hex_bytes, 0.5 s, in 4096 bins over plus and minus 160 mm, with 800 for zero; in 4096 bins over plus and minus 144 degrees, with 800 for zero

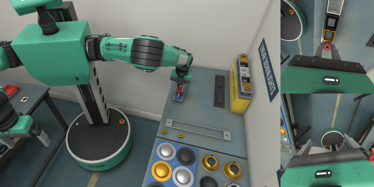R -400 519 291, 0 100 0, -100 0 -3, 110. L 185 747 741, 0 100 -1, 95 0 -32, 28. Base. Camera 1633, -4 72 69, 100 6 0

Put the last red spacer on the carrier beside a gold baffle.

8008008008008008000007A480C89D800800800CA6800800800
